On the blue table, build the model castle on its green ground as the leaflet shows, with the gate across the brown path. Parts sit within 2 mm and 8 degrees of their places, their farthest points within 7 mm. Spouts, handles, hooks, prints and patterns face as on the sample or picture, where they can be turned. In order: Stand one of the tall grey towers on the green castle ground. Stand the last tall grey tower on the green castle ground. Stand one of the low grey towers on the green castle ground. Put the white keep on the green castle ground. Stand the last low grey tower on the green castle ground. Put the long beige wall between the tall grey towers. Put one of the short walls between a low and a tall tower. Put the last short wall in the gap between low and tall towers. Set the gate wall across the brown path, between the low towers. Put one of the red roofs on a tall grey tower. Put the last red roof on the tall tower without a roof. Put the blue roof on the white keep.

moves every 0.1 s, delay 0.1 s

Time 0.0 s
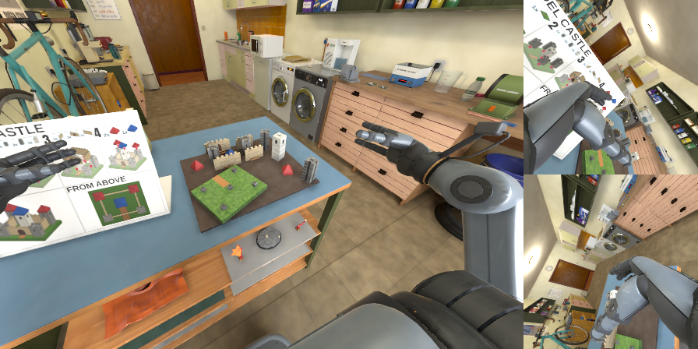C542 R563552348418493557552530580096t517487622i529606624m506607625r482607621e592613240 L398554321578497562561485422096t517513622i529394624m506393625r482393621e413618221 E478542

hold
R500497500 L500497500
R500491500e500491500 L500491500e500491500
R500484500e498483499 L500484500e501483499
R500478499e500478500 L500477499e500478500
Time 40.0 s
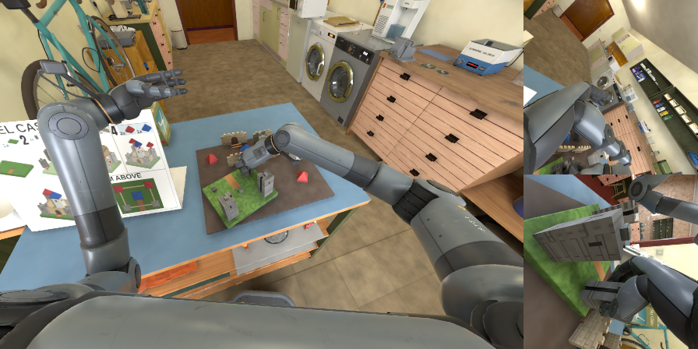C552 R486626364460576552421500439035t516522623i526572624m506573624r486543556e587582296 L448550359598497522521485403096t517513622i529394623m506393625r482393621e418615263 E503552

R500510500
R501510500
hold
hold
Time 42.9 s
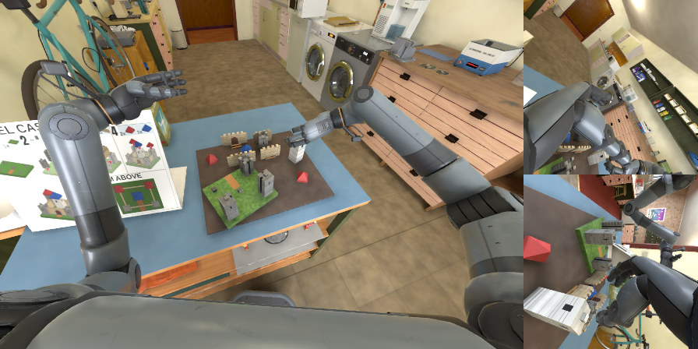C552 R537606380452564560422500437061t516508623i527586624m506585624r487540567e605575286 L448550359598497522521485404096t517513622i529394623m506393625r482393621e418615263 E503552

R512509509502500502500
R504506504
hold
hold
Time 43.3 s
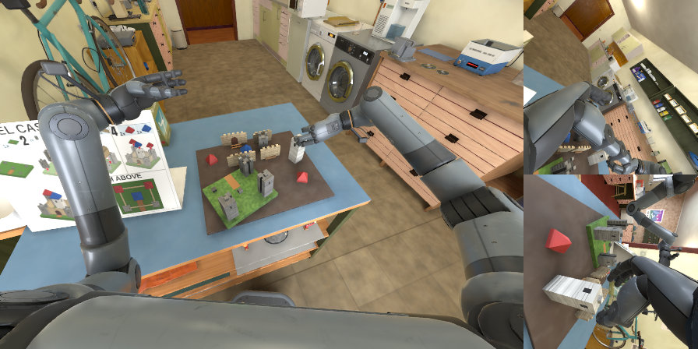C552 R542609384450561561422500437061t516508623i527586624m506585624r487540567e604576287 L448550359598497522521485404096t517513622i529394623m506393625r482393621e418615263 E503552

hold
R498509504
R496518507501500499500t501504500i500496500m500497500
R494521507t501505500i500498500m500499500
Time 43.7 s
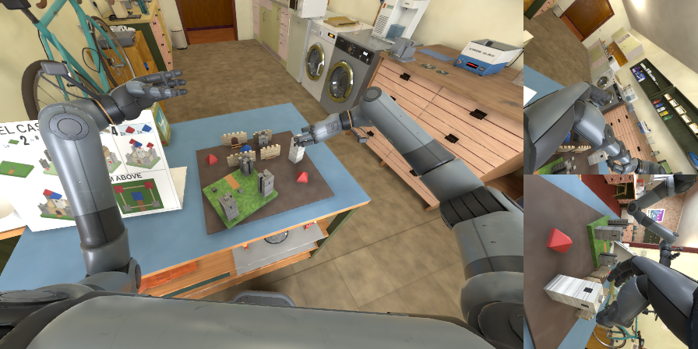C552 R541611385450561561422500437061t516508623i527585624m506585624r487540567e602577288 L448550359598497522521485404096t517513622i529394623m506393625r482393621e418615263 E503552

R495519506t501511500i500495500m500496500r500500498
R496514504t500504500i500496500m500496500r500500499
R497508502t500504500i499495500m500495500r500500501
R499504501t500503500i500495500m500496500r500500501
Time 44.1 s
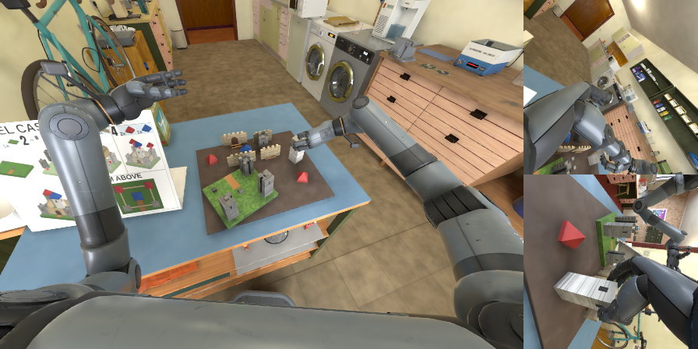C552 R539618387451561562423501437048t517516623i527580624m506581624r487540566e598580289 L448550359598497522521485404096t517513622i529394623m506393625r482393621e418615262 E503552

R500502501i500495500m500496500
Rt500503500i500496500m500496500
Rt500498500i500501500m500496500
Ri500501500m500496500
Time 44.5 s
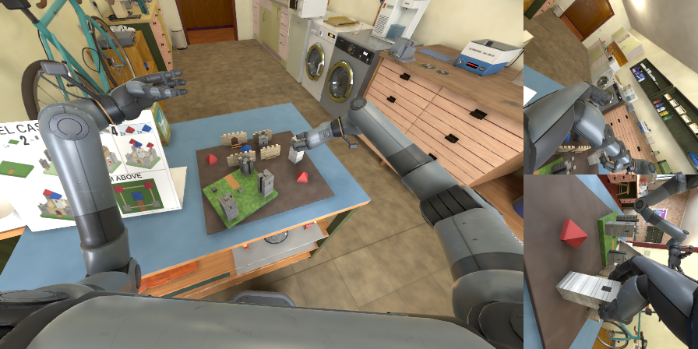C552 R539619388451561562422501437043t517517624i526577624m506576624r487540567e598580290 L448550359598497522521485404096t517513622i529394623m506393625r482393621e418615263 E503552

Rt500505499i500498500m500499500
Rt501515498i499493500m500495499r500500497
Rt502524495i499489498m500491497
Rt502523495i499489498m500489497r500500497
Rt502523495i499487498m500488497r500500497
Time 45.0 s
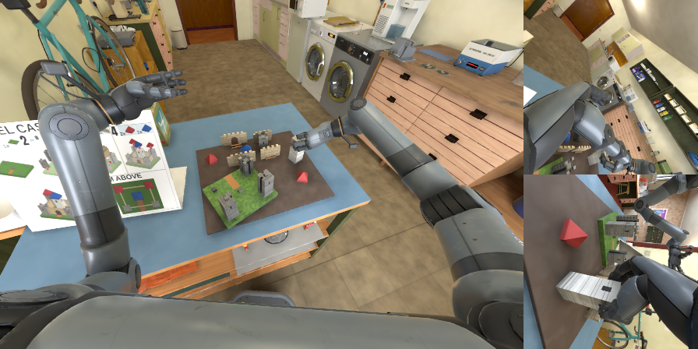C552 R539619388451561562422501437039t517520623i526575625m506575624r487540564e598580290 L448550359598497522521485404096t517513622i529394623m506393625r482393621e418615263 E503552

Rm500488497r500500497
Rr500500497
R500499499r500500497
R499492499
R497483498r500501497
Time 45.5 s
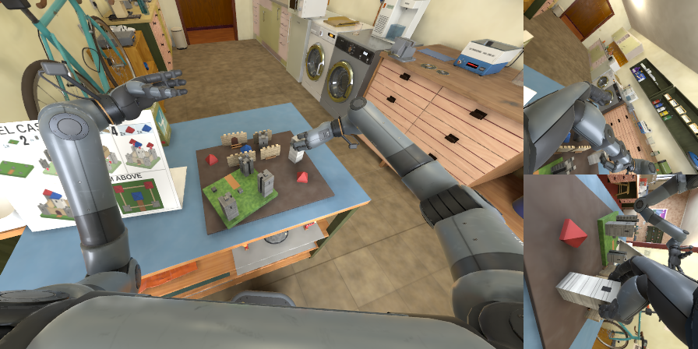C552 R539619387451561562422501437039t517519623i526574625m506575624r487540560e598579290 L448550359598497522521485404096t517513622i529394623m506393625r482393621e418615263 E503552

R489475491e511492495
R480473483e515493491
R471477475r500501499e514497489
R465484470e512500488
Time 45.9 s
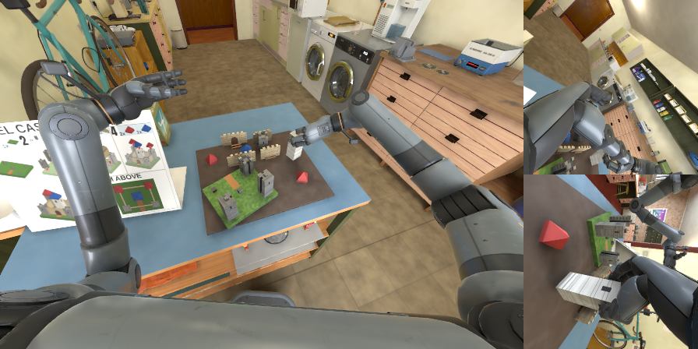C552 R533608382451561562422502437039t517519623i526574625m506575624r487541558e604577286 L448550359598497522521485403096t517513622i529394623m506393625r482393621e418615263 E503552

R462490469e510500489
R461494468500501500500
R460496468
R461498468
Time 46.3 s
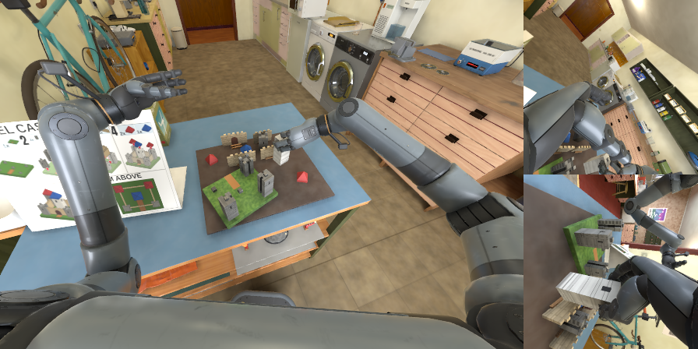C552 R516605368452562563422502438039t517519623i526574625m506575624r487542557e607577283 L448550359598497522521485403096t517513622i529394623m506393625r482393621e418615263 E503552

R461499468
R461500468
R461501468
R461502468
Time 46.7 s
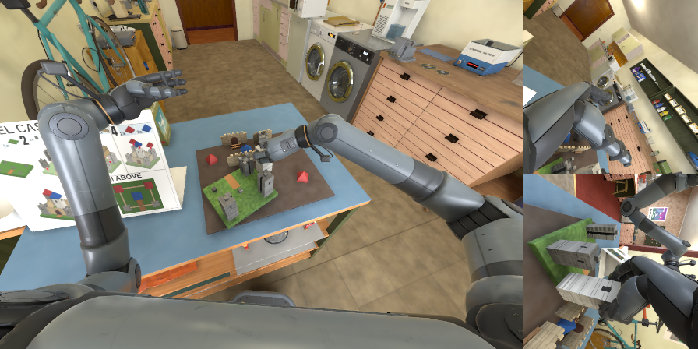C552 R499605354452561562422502438039t517519623i526574625m506575624r487542557e606579283 L448550359598497522521485404096t517513622i529394623m506393625r482393621e418615263 E503552

R463503469
R467504472
R476506480500501500500
R486509488
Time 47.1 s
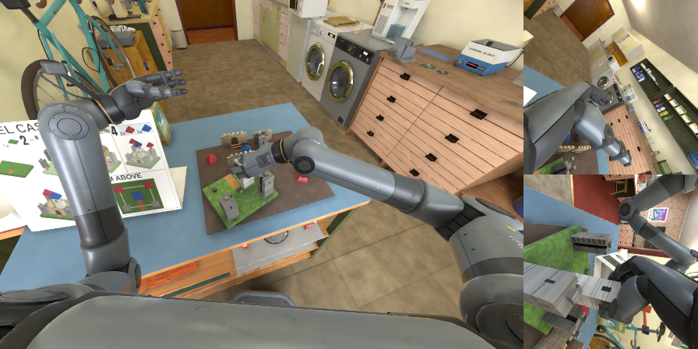C552 R484606341452561563422501438039t517519623i526575625m506575624r487542557e601583285 L448550359598497522521485404096t517513622i529394623m506393625r482393621e418615263 E503552

R494506494
R499502498
hold
hold
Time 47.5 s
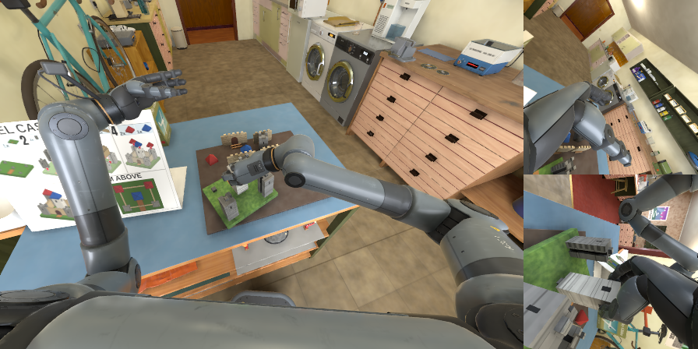C552 R481609339452561563421501439039t517519623i526575625m506575624r487542557e600585285 L448550359598497522521485404096t517513622i529394623m506393625r482393621e418615263 E503552

R500500499500499500500
R500501499
R500502500499499500500
R500503500
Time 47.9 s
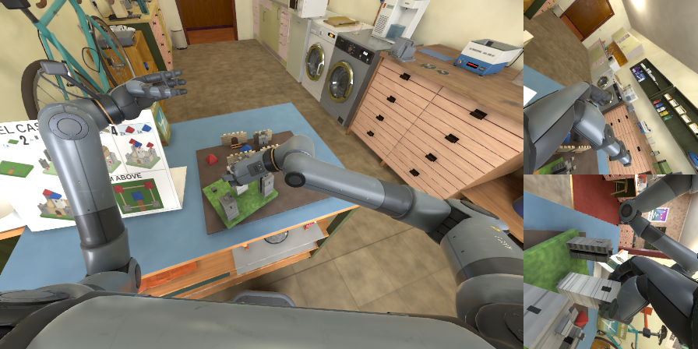C552 R481609339452562562422501438039t517519623i526575625m506575624r487542557e600584285 L448550359598497522521485404096t517513622i529394623m506393625r482393621e418615263 E503552

R500503499
R500504499
R500505500
R500508500
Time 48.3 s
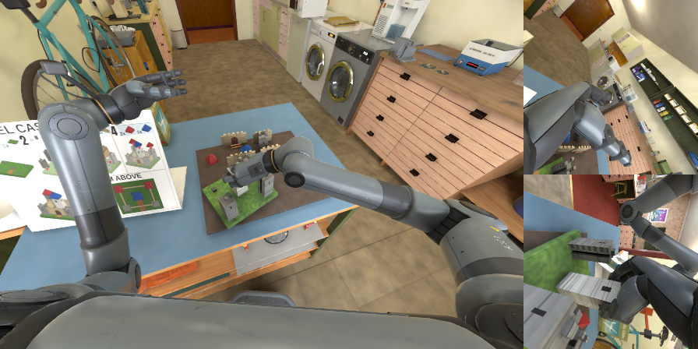C552 R481611339451562562422501437039t517519623i526575625m506575624r487542557e600585285 L448550359598497522521485404096t517513622i529394623m506393625r482393621e418615263 E503552

R500510500
R500510500
R500510500
R501510500
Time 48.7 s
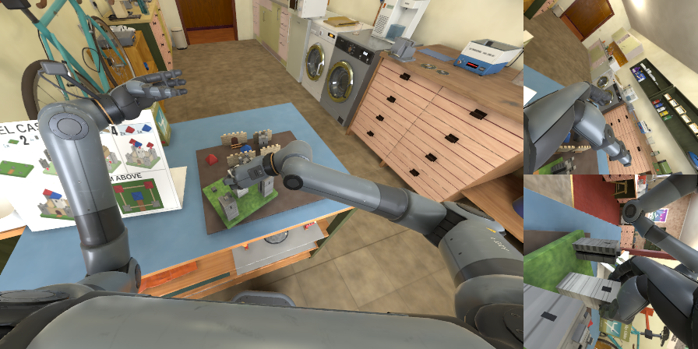C552 R481614339451561562422501437039t516519623i526574625m506575624r487542557e600586284 L448550359598497522521485403096t517513622i529394623m506393625r482393621e418615263 E503552

R500510500
hold
hold
Rt505524494r500501499
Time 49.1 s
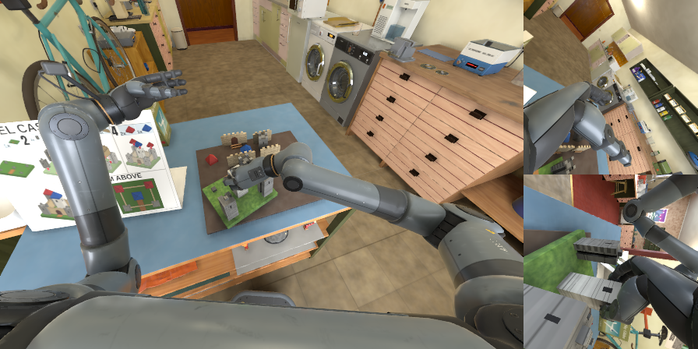C552 R481614339451561562422500438039t515519623i526574625m506574624r486543557e599587284 L448550359598497522521485403096t517513622i529394623m506393625r482393621e418615263 E503552

Rt504518496i499492498m500492498
R500505501t501506499i500497499m500497499r500501500
R500502501t500499500i500501500m500501500r500499501
R500501501t500499500i500502500
Rt500499500i500502500m500502500
Rt500498500i500502500m500502500
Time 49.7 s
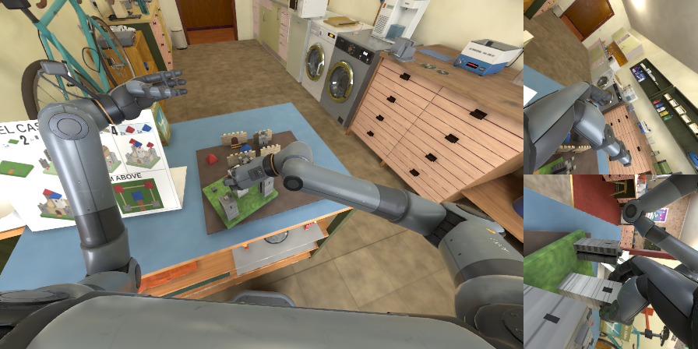C552 R481614339451562562422501438043t515517623i526576624m506576624r487542557e600586284 L448550359598497522521485404096t517513622i529394623m506393625r482393621e418615263 E503552

Rt501495500i501506500m500506500r500500501
Rt501493500i501507500m500508500r500499505
R501498499t502495500m500506500r500498506
R503488496r500498506
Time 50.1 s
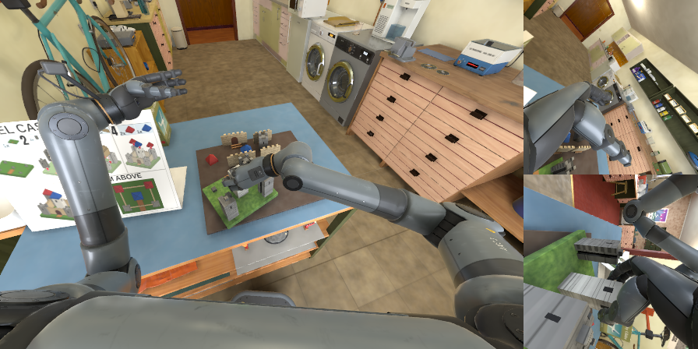C552 R481614339451562562422501437056t516511623i527583624m506583624r487541561e600586284 L448550359598497522521485404096t517513622i529394623m506393625r482393621e418615263 E503552

R506477494r500500505
R511470500500502500500
R514469510499505500500
R514479527497508499500r500500501
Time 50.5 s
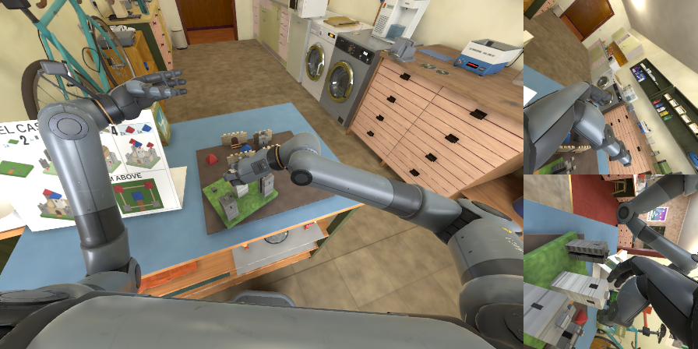C552 R485603340454562563420501440057t517510623i527584624m506584624r487541566e603581284 L448550359598497522521485403096t517513622i529394623m506393625r482393621e418615263 E503552

R513492542496510499500
R512499549497511499500
R512500550497511499500
R513501549497510499500
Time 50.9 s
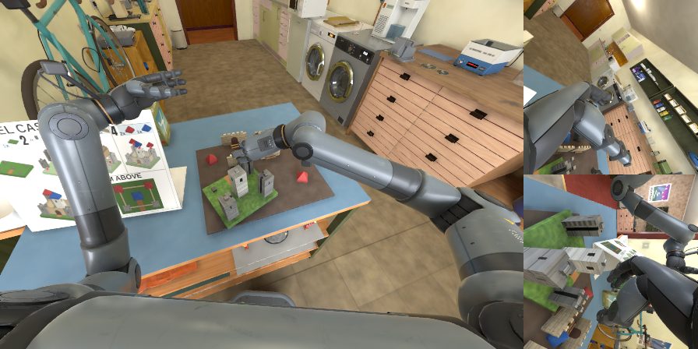C552 R491601360465567566411499454057t517510623i527584624m506584624r487540566e600578289 L448550359598497522521485404096t517513622i529394623m506393625r482393621e418615262 E503552

R513502548497510499500
R513505547497511499500
R513508548497511498500
R512513547497511498500
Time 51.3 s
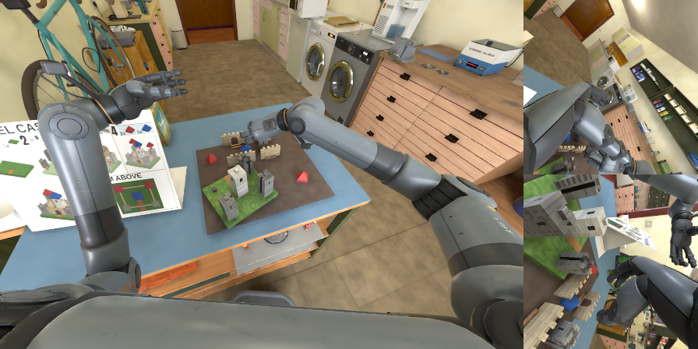C552 R497603381477571567405499468057t517510623i527584624m506584624r487540566e592576296 L448550359597497522521485404096t517513622i529394623m506393625r482393621e418615263 E503552

R510517545497511499500
R509524538497511499500e478498512
R507528530497511499500
R503527519498510499500
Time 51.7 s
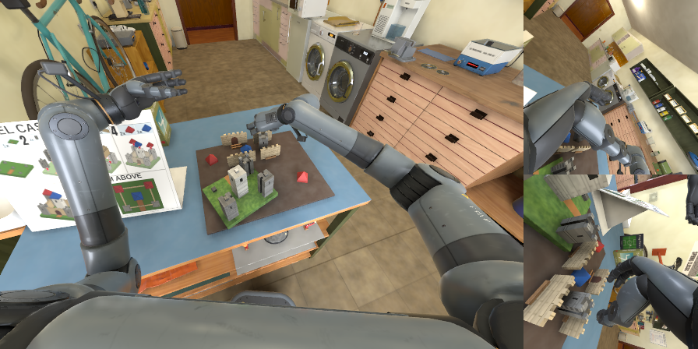C552 R501613398489575565401499484057t517510623i527584624m506584624r487540566e582575301 L448550359597497522521485404096t517513622i529394623m506393625r482393621e418615263 E503552

R500522509499508498500
R500513503
R500504500500501500500
hold
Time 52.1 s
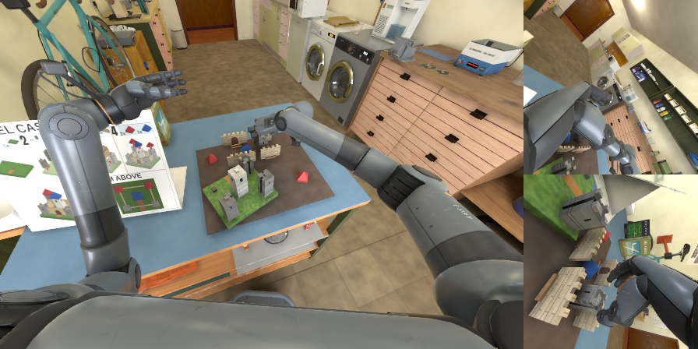C552 R502619401494576565400500491057t517510623i527584624m506584624r487540566e579577302 L448550359598497522521485404096t517513622i529394623m506393625r482393621e418615263 E503552

hold
R500510503
R500520506t500504500i500497500m500498500
R499522506i500498500m500499500
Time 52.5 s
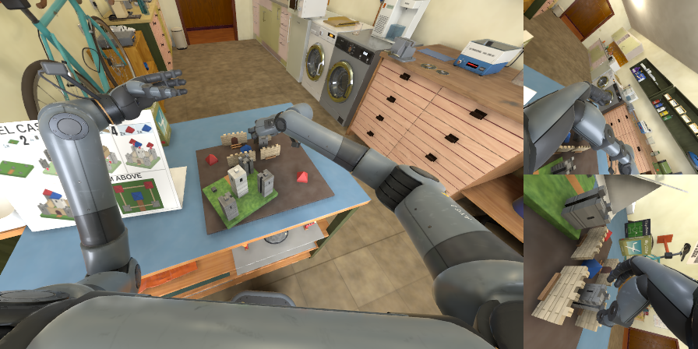C552 R502623403494576565400500491056t517510623i527583624m506584624r487540566e576578302 L448550359598497522521485404096t517513622i529394623m506393625r482393621e418615263 E503552

R500519506t501510500i500495500m500496500r500500498
R500514504t500504500m500496500r500500501
R500509502t500504500i500495500m500496500r500500501
R500504501t500503500i500495500m500496500r500500501
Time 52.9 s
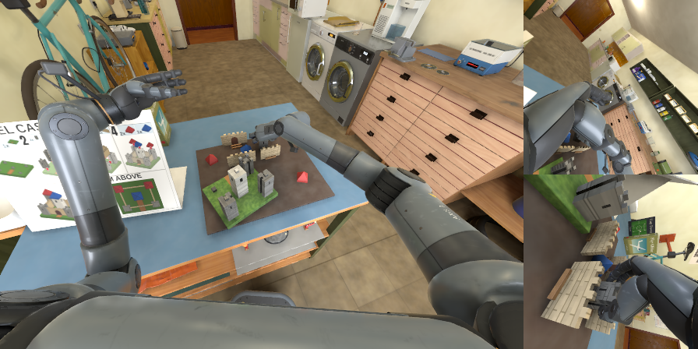C552 R501630404494576565400500491045t517517623i526578624m506579624r487540567e573580302 L448550359598497522521485404096t517513622i529394623m506393625r482393621e418615263 E503552

R500502501m500496500
Rt500503500i500495500m500496500
Rt500503500i500496500m500496500
Rt500498500i500499500m500496500
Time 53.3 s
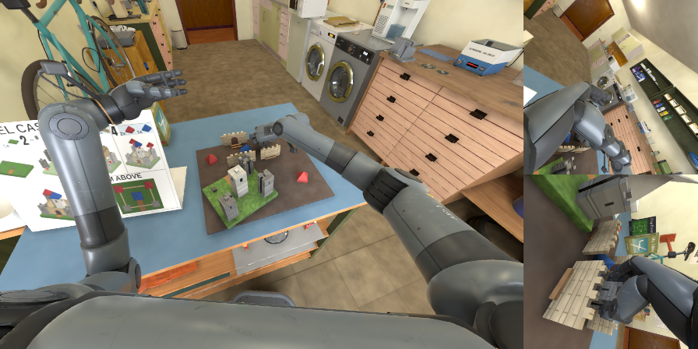C552 R501630405494576565400500491038t517519623i526574625m506575624r487540567e572580302 L448550359598497522521485404096t517513622i529394623m506393625r482393621e418615263 E503552

Ri500501500m500496500
Rt500500501i500499500m500501500
Rt501510499i500495499m500497499r500500499
Rt501520496i499491498m500493498r500500497
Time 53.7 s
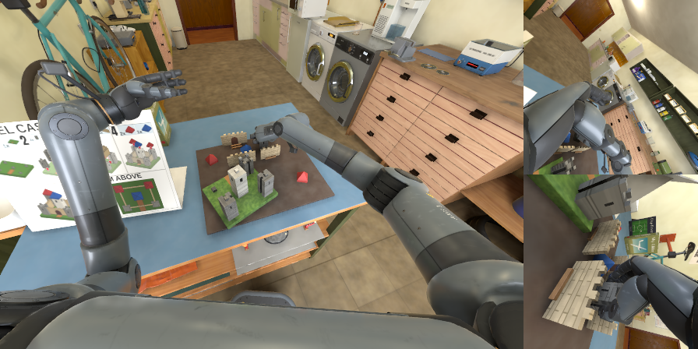C552 R501630405494576565400500491038t517519624i526573624m506573624r487540566e572580302 L448550359598497522521485404096t517513622i529394623m506393625r482393621e418615263 E503552

Rt501521495i499490498m500491498
R500498499r500500497
R500490499500503500500i499489498m500491498r500500497
R499480499500506500500t502515497i499490499m500492498r500500497
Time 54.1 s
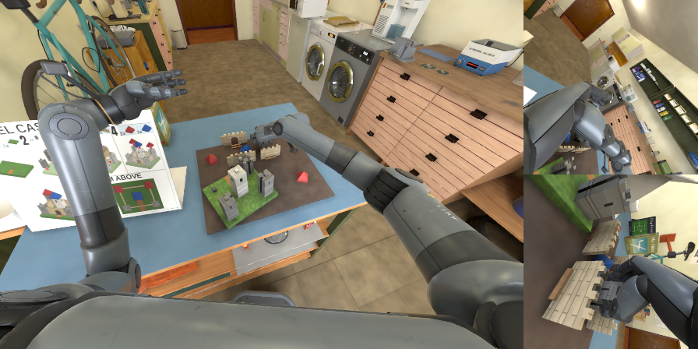C552 R501629404495576565400500493034t516522623i526572624m506572624r487540563e573580302 L448550359598497522521485404096t517513622i529394623m506393625r482393621e418615263 E503552

R497468497500508500500r500500497
R493458493500511500500i499491498r500500497
R488454486500513500500t502518496i499490497m500491497
R483456479500513500500t502520495i499488497m500490497r500501497
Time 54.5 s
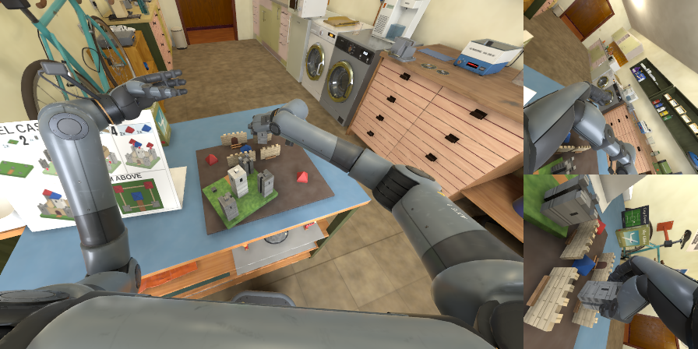C552 R499612401506576565400500509034t517522623i526572625m506572624r487540559e577578302 L448550359598497522521485403096t517513622i529394623m506393625r482393621e418615263 E503552

R478463472500513500500t502522494m500489496
R473470467500512500500i499488497
R470479463500512500500m500490497r500501499
R468486460500513500500
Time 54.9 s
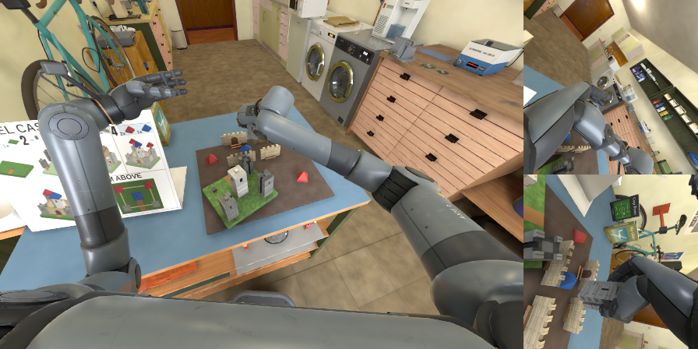C552 R488599387517576563404500527033t517522623i526572624m506572624r487542557e574579302 L448550359598497522521485403096t517513622i529394623m506393625r482393621e418615263 E503552

R467492458500513500500
R467496458500513500500
R467500459500513500500
R466503459500513500500
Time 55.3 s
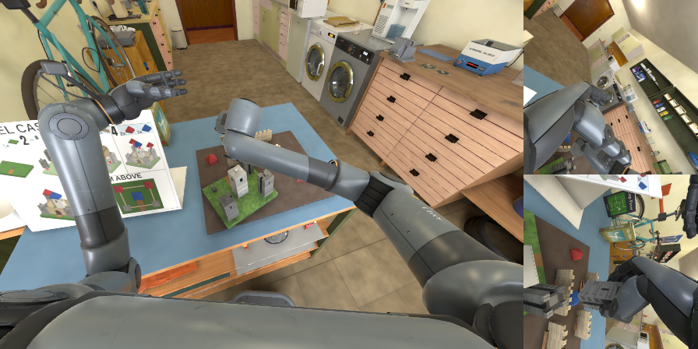C552 R475597368529576558411499546033t517522623i526572624m506572624r487542557e563584302 L448550359598497522521485403096t517513622i529394623m506393625r482393621e418615263 E503552

R467507459500512500500
R468511459500512499500
R470518461500512499500
R472524465500512500500e465506491
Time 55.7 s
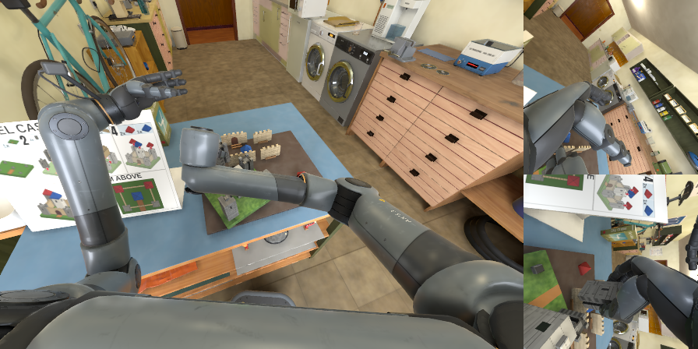C552 R461602350540576552421499562033t517522623i526572624m506572624r487542557e547587299 L448550359598497522521485404096t517513622i529394623m506393625r482393621e418615263 E503552

R478532473500513500500e472501493
R484537481500512500500e479493499
R492533490500511500500e485490502
R498525497500509500500e489493501
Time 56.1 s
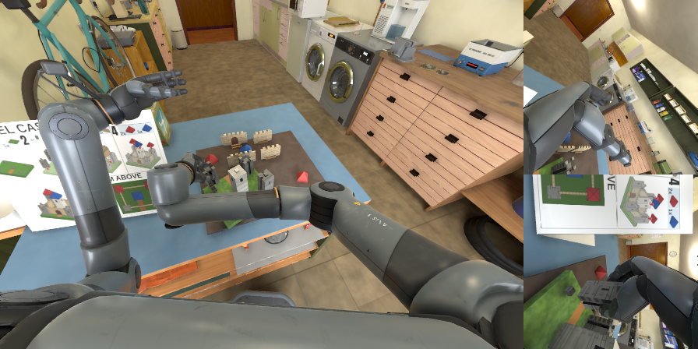C552 R454616341549576544434499575033t517522623i526572624m506572624r487542557e537585298 L448550359598497522521485404096t517513622i529394623m506393625r482393621e418615263 E503552

R500513500500505501500e494497500
R500504500e499499500
Rt502519496i499489498m500491497r500501500
Rt502515497i499491498m500493498
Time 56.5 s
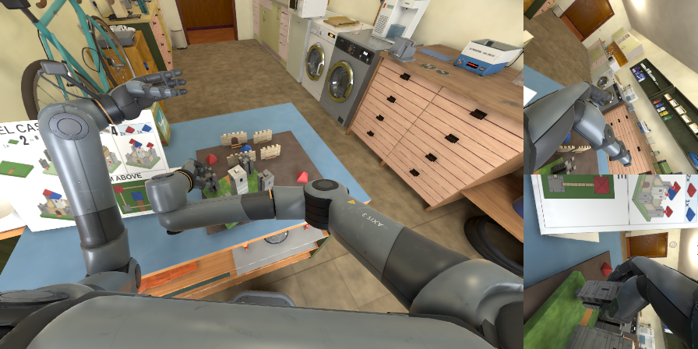C552 R454620341550576541438498578033t517522623i526572624m506572624r486542557e535585298 L448550359598497522521485404096t517513622i529394623m506393625r482393621e418615263 E503552

hold
R501501500500498501500e504498503
R501502499500496501500e508495506
R501503499e506494505
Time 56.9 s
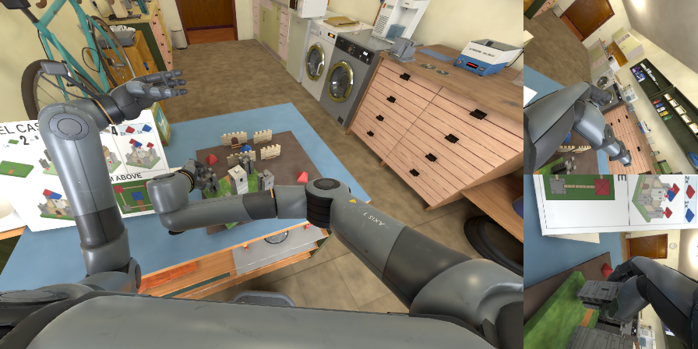C552 R454620341548576543436498576034t517521623i526572624m506572624r486543557e537584299 L448550359598497522521485404096t517513622i529394623m506393625r482393621e418615263 E503552

R500503499e502494504
R500503500e501493504
R500504500e501494503
R500506500e501495502
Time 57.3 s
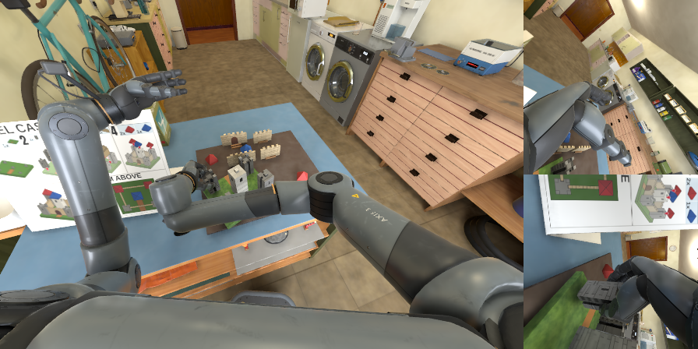C552 R454622341548576543435498576034t517521623i526572624m506572624r486543557e538581301 L448550359598497522521485404096t517513622i529394623m506393625r482393621e418615263 E503552

R500508500e500495502
R500509500e500496502
R500510500t502517496e500496502
R500510500t502519495i499490498m500491497e500496502
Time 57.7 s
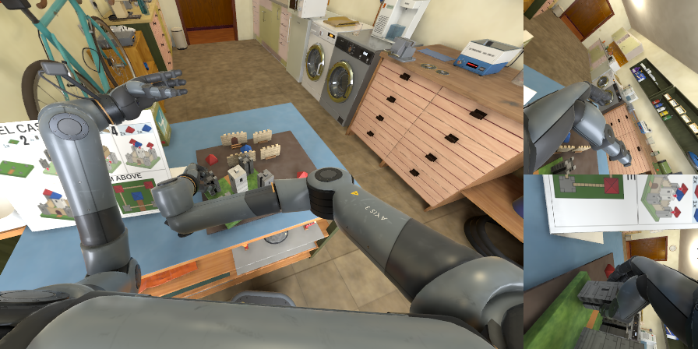C552 R454625341548576543435498576034t516521623i526572624m506572624r486543557e537579302 L448550359598497522521485404096t517513622i529394623m506393625r482393621e418615263 E503552

R500510500t503521495i499488498m500490497e500496502
Rt504523495m500490497
R501508500
hold
